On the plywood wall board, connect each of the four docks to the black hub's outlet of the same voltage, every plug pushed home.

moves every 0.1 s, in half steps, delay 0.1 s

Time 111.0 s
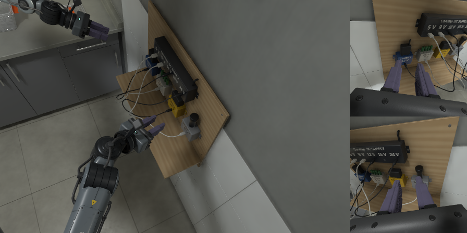C559 R506675348563537568573500432030e455646222 L448680454591541503504500400030e311641469

hold
hold
hold
hold
hold
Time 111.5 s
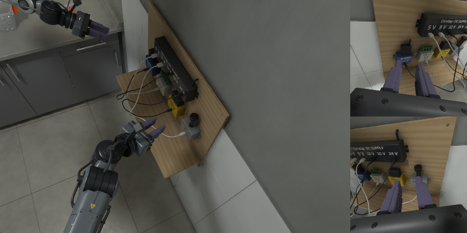C559 R506675347563537568573500432030e455646221 L448680454591541504504501400030e311641469

hold
hold
hold
hold
hold
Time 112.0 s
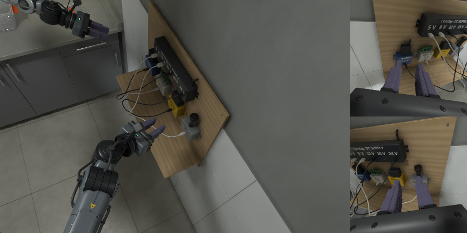C559 R506675347563537568573500432030e455646221 L448680454591541504504501400030e311641469

done
